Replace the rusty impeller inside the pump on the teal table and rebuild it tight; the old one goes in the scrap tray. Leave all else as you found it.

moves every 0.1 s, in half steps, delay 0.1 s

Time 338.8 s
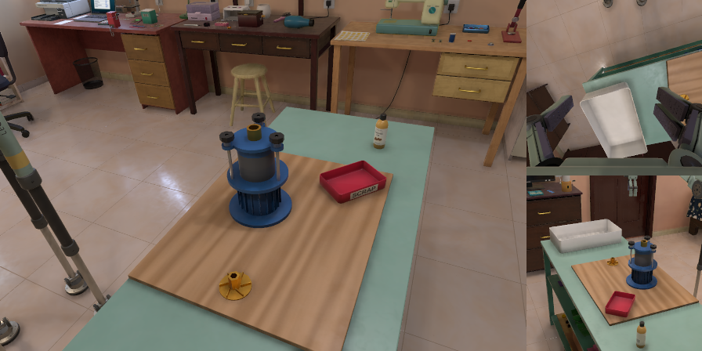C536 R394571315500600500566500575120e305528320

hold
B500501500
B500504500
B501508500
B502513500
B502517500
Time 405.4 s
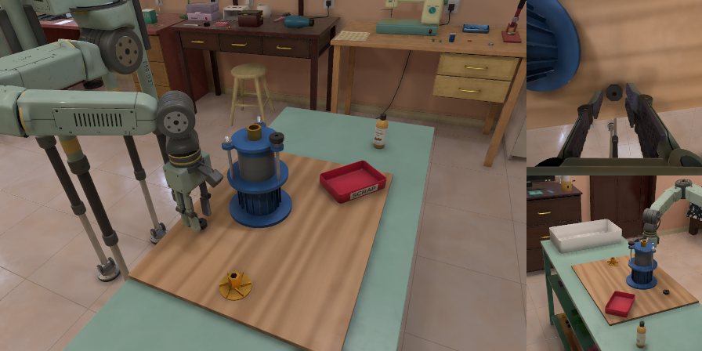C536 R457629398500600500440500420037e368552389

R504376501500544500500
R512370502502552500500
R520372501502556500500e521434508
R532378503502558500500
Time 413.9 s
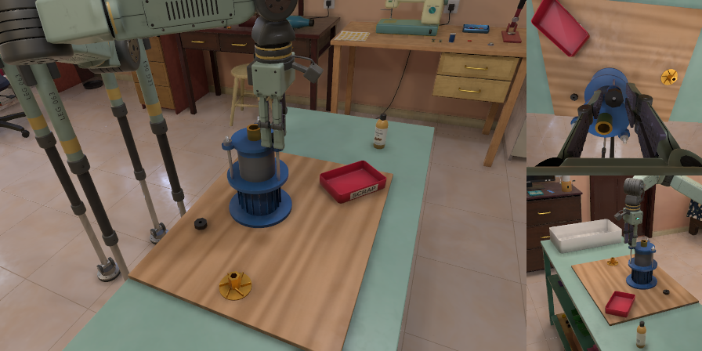C536 R503587404500600500454500411037e414529387

R500500500500616500500e500500500
R500500500500618500500e500502498
R500502500500618500500e501510496
R500500500500618500500e500502500
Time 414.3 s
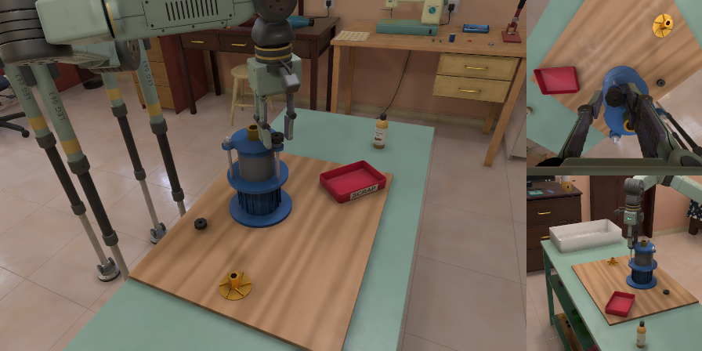C536 R503587404500600500401500487037e414530387

R500500500500616500500e499490504
R500498500500616500500e500504498
R500498500500616500500
R500502500500590500463
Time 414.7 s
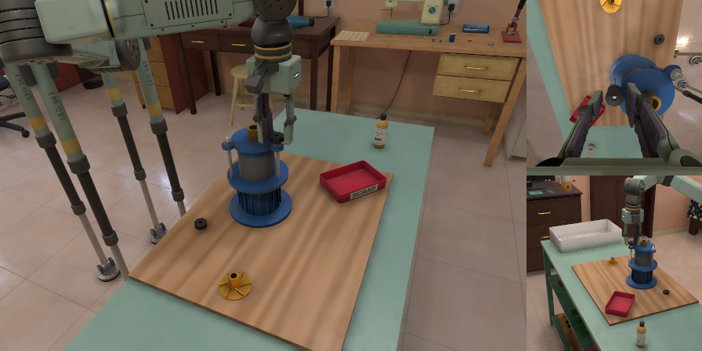C536 R503587404500600500424500565037e414530387

R500500500500548500500
hold
hold
hold
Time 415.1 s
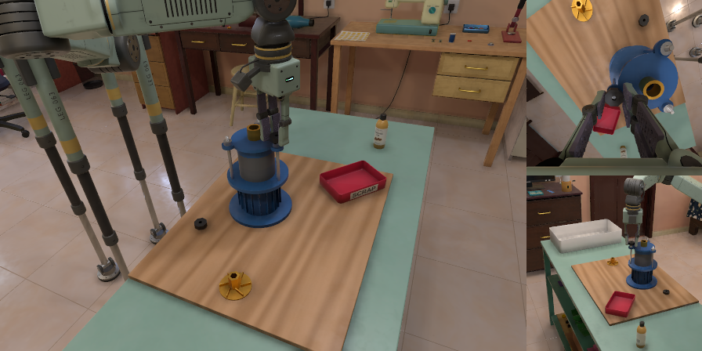C536 R503587404500600500439500579028e414527387

hold
hold
hold
hold
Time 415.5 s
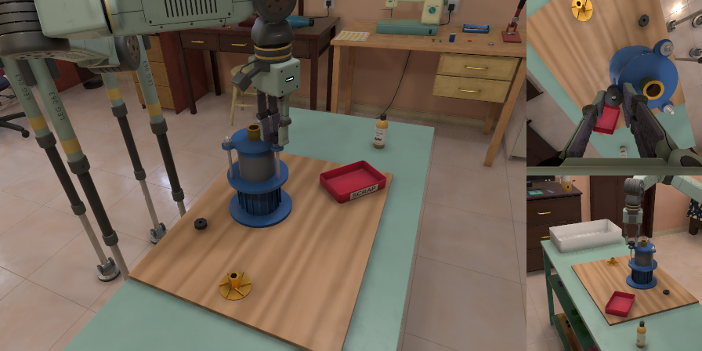C536 R503587404500600500439500579027e414527387

hold
R500500500500454500500e503520492
R500500500500406500500
R500500500500384500500
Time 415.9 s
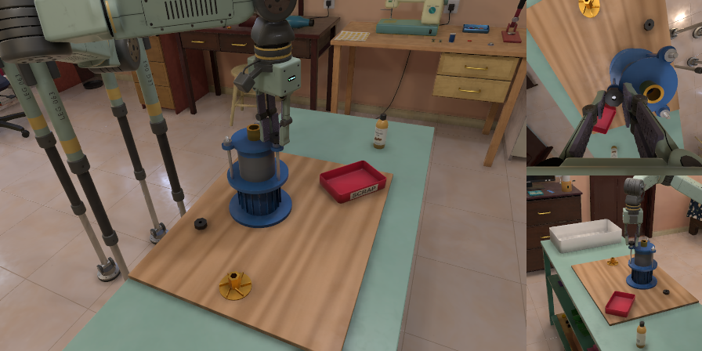C536 R503587404500600500417500555027e414531386

R500500500500386500500
R500500500500384500500
R500500500500384500500
R500500498500382500500e505532493
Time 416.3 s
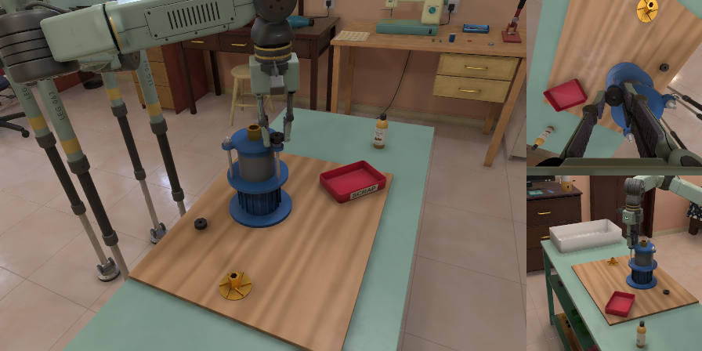C536 R502587404500600500403500475027e415537384

R500500498500382500500
R500500498500382500500
R500500500500382500500e500500500
R502500500500382500500
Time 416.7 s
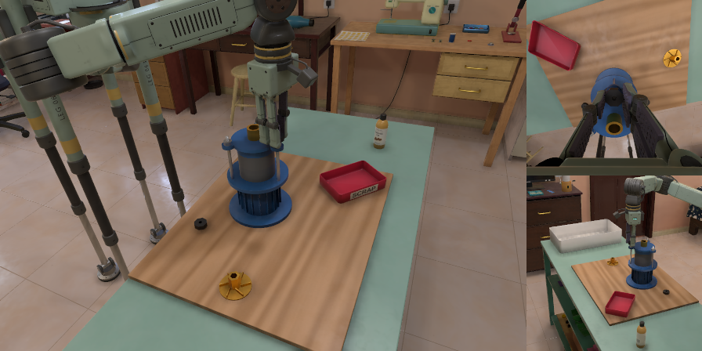C536 R502587404500600500455500411027e416541384

R502500500500384500500
R502500500500384500500e498492502
R502500500500384500500e496488501
R502500500500384500500
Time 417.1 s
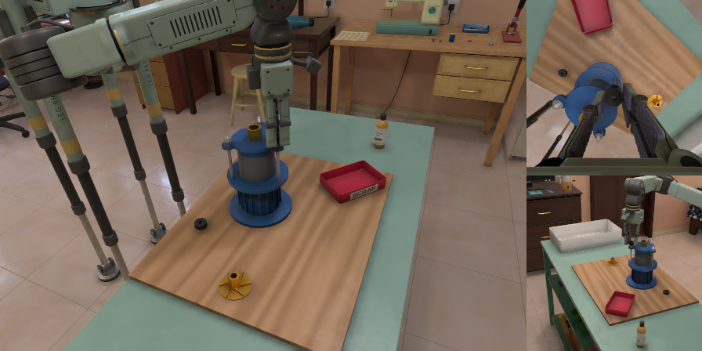C536 R502587404500600500537500407027e416540384

R502498500500384500500e502508498
R502498500500382500500e498492502
R502498500500382500500
R502498500500382500500
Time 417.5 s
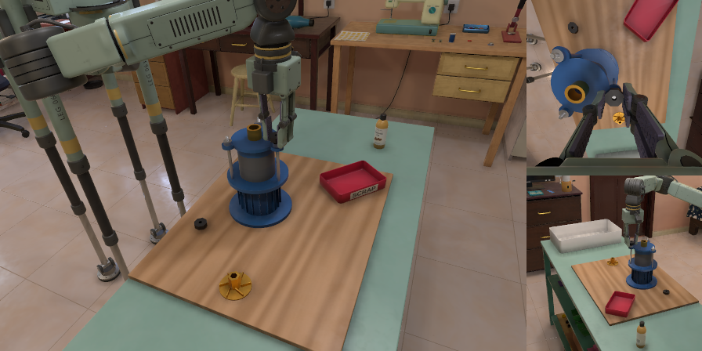C536 R502587404500600500590500456027e416541383

R502498500500382500500e500492502
R502498500500382500500e497484504
R500498500500384500500
R500498500500382500500e502506498
